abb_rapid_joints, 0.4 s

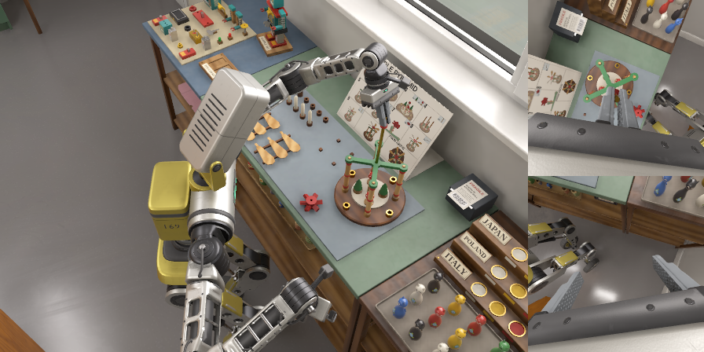R joints 100 95 -70 124 116 -97 -24, 303 -335 290, 17 30 -94, 87 -50 0, 110. L joints 105 33 -66 64 94 -103 -16, 559 198 399, 24 -29 -93, -78 -63 0, 7. Torso joints 360. Base. Camera 225 -881 1508, -2 62 -78, 100 -1 -4
T_ROB_R: MoveAbsJ [100.4,95.1,-70.2,124.3,116.4,-97.2,-24.4], vmax, fine, tool0;
T_ROB_R: g_MoveTo 110.0;
T_ROB_L: MoveAbsJ [105.2,33.0,-65.8,63.5,94.4,-103.4,-15.9], vmax, fine, tool0;
T_ROB_L: g_MoveTo 7.1;
Set_torso [360.0];
Set_base [0.0,0.0,0.0];

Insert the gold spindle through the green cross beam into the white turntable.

T_ROB_L: MoveAbsJ [99.2,37.8,-67.7,72.4,94.4,-97.3,-13.8], vmax, fine, tool0;
T_ROB_L: g_MoveTo 0.0;
